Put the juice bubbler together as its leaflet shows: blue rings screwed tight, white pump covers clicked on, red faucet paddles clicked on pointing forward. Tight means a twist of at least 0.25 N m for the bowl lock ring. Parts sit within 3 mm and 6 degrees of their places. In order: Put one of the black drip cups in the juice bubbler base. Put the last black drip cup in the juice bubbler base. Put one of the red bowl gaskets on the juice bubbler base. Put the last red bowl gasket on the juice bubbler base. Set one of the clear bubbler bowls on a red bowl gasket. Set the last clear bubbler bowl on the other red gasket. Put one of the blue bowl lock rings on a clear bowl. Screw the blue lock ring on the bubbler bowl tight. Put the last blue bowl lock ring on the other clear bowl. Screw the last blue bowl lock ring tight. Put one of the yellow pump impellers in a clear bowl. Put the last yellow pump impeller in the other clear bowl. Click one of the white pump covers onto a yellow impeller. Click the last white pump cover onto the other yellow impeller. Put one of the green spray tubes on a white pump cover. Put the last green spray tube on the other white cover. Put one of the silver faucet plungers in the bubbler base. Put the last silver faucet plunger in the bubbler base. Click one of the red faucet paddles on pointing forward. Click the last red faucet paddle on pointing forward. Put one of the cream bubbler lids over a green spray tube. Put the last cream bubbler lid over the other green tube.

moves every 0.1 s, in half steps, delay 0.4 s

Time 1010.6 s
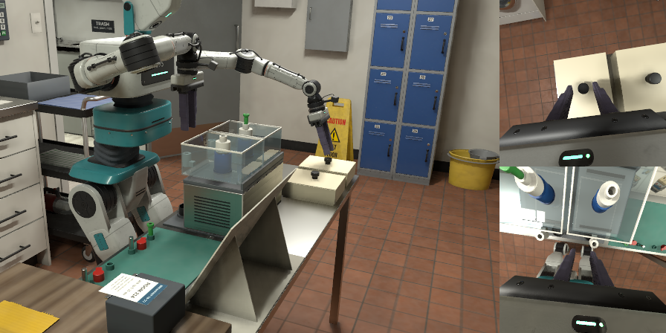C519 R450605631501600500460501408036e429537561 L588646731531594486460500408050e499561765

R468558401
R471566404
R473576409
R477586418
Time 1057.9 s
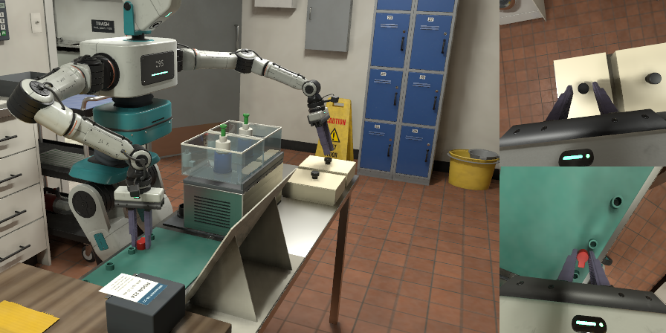C519 R429668570500600500400500506027e370562544 L588646731531594486460500408050e499561765

R502382514501466502500
R503384523501462502500
R505386533501460502500
R509390546499460503500
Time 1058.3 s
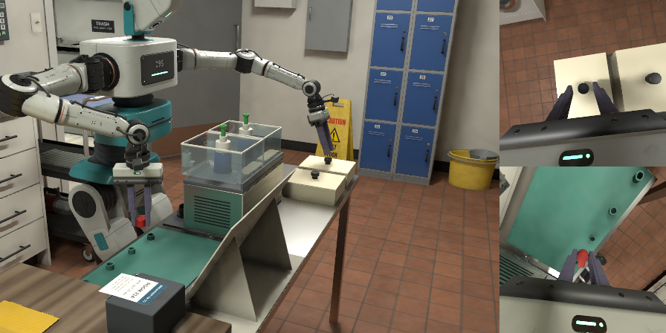C519 R429644572501600500401501485027e361559546 L588646731532594486460500408050e499561765

R514400562501460502500
R518420582501460502500e579454485
R523438597501460502500
R528454608500460500500
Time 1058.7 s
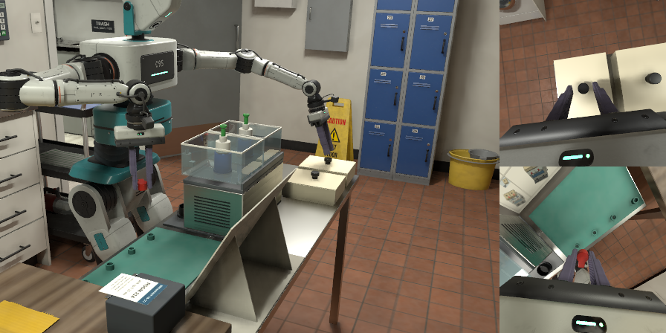C519 R430622578501600500408501460027e362556546 L588646731532594486460500408050e499561765

R533468615503460501500
R543472612503460501500e639438529
R553474606503462501500e636442546
R566480591502466499500e621460552
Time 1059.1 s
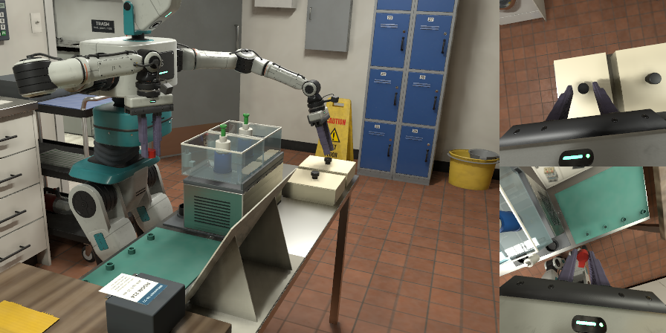C519 R436607601501600499427500432027e383545544 L588646731532594486460500408050e499561765

R570492574504472498500e599480551
R557522551504476498500
R540546533502480499500
R521548517502488499500
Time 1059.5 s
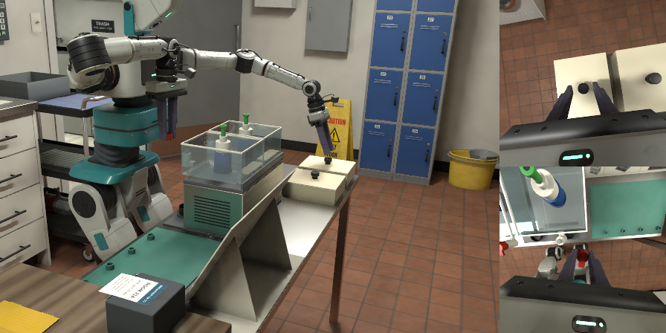C519 R446602620500600499446499416027e413533553 L588646731532594486460500408050e499561765

R508538508502494499500
R501524502
R500512500500498500500
hold
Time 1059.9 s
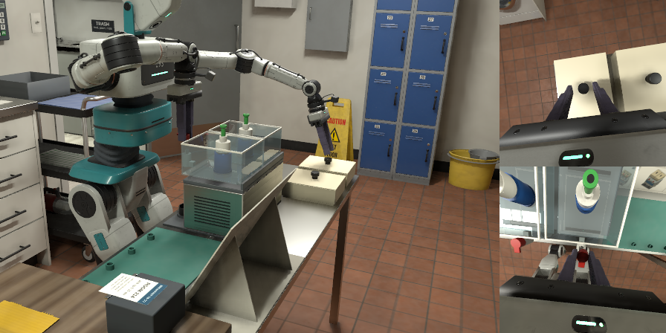C519 R455610628500600500459500409027e425536559 L588646731531594486460500408050e499561765

hold
hold
hold
hold
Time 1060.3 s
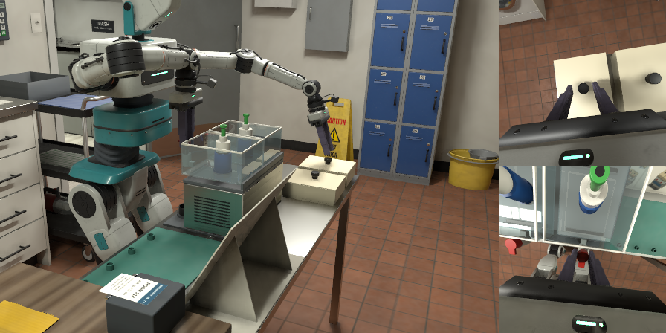C519 R455613628500600500460500408027e426537559 L588646731531594486460500408050e499561765

R501502502499500498500
hold
R502504499
R502508499
R500510500
R500510500
R500510500
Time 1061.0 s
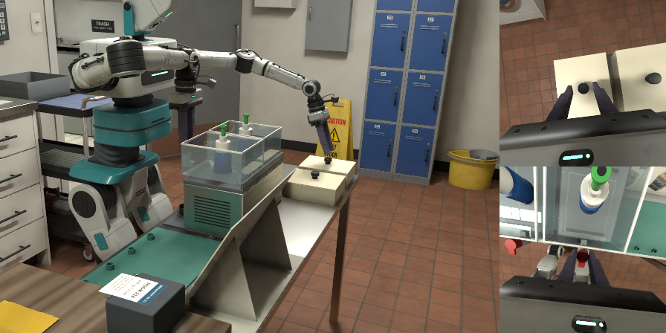C519 R455613628501600500460500408027e426538559 L588646731531594486460500408050e499561765

R500510500
R500508500
R500508500500498500500
R500510500
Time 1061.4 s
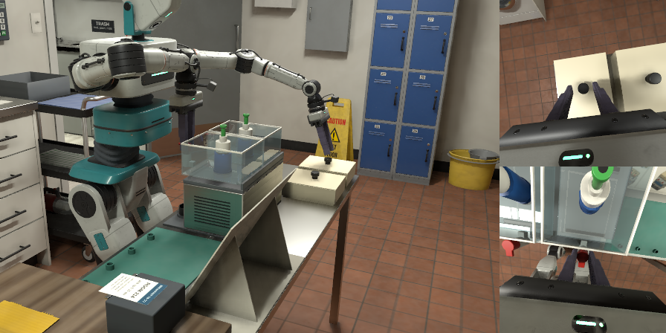C519 R455616628501600500460500408027e427539559 L588646731531594486460500408050e499561765

R500510500
R500508500
hold
hold
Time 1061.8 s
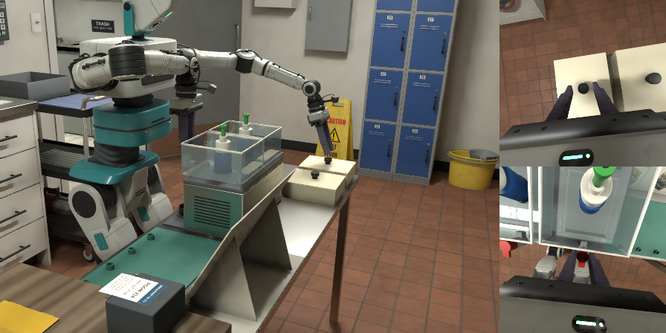C519 R455617628501600500461500408027e427540559 L588646731532594486460500408050e499561765

R500504500
R500500500
R500498500
hold
hold
R501500502500500500515
R501502502500500500513
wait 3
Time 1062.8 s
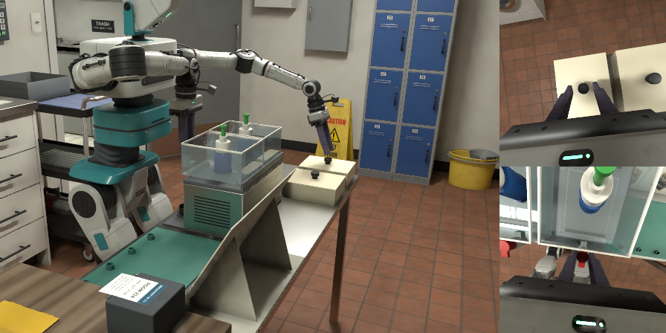C519 R455618628501600500461500408027e427540559 L588646731531594486460500408050e499561765

hold
hold
hold
R499474498 L502524499
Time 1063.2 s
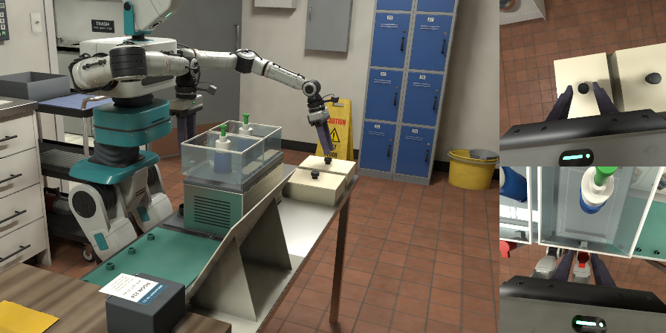C519 R455618628501600500461500408040e428540559 L588646731532594486460500408050e499561765

R498450495 L502546499
R488446477e463470486 L502546499500498500500
R474456455 L502534499
R456470423 L500520500
R443484400 L499510498500500500460
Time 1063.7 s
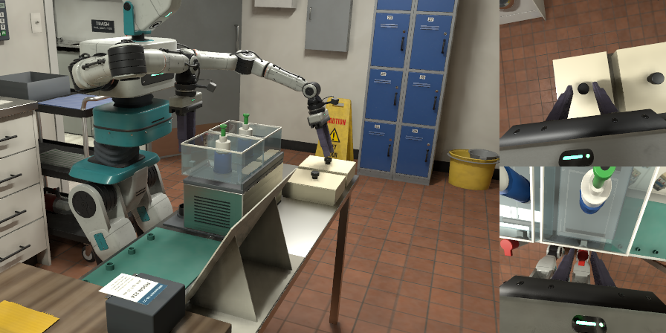C519 R455612628501600500461500408040e426538559 L588651731531594486460500408050e500564763

R440494389
R445498384498500501500 L500500500
R454498380
R465498380
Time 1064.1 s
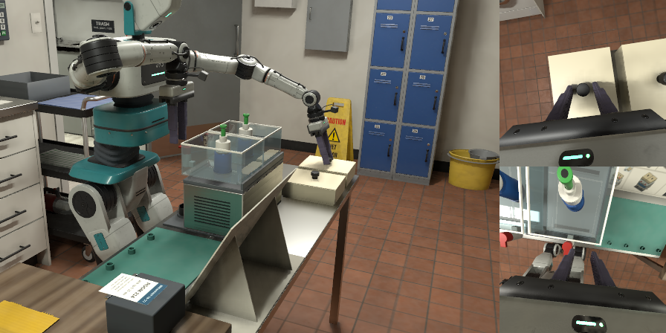C519 R446605612501600500461501408040e405538549 L589656731531594486461500408050e500566762

R481500382
R496502391
R503506418
R507510447
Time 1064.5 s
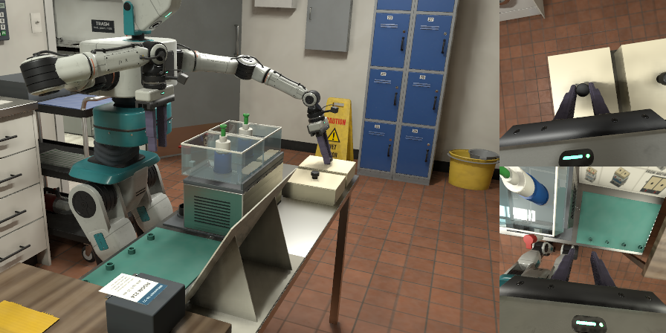C519 R436605584502600501461501408040e375549544 L588656731531594486461500408031e500567762

R505512472
R503512488
hold
hold
